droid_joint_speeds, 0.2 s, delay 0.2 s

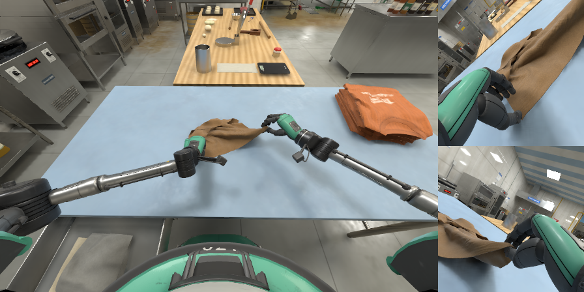R joints 24 61 -45 97 17 14 47, 546 -195 894, 53 50 -69, 61 34 72, 0, tips 16 44 122, 21 56 125, 4 55 124, -12 52 122, -28 54 110. L joints 45 42 -77 115 -2 -70 80, 469 71 821, 25 -2 -97, -97 4 -25, 34, tips 15 -22 124, 21 -71 125, 4 -71 126, -12 -72 122, -28 -74 110. Torso joints 286. Base. Head 0 48. Camera 113 0 1333, 61 0 -80, 0 -100 0

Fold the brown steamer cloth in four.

[-0.01, 0.00, 0.01, 0.01, 0.00, 0.00, 0.00, 1.00, 0.000, 0.000, 0.000, 0.000, 0.000, 0.000, 0.000, 0.000, 0.000, 0.000, 0.000, 0.000, 0.000, 0.000, 0.000, 0.19, 0.05, 0.00, -0.09, 0.61, 0.24, -0.46, 0.60, 0.005, -0.003, 0.005, 0.000, 0.000, 0.000, 0.000, 0.000, 0.000, 0.000, 0.000, 0.000, 0.000, 0.000, 0.000, 0.000, 0.000, 0.000, 0.00, 0.00, 0.00]
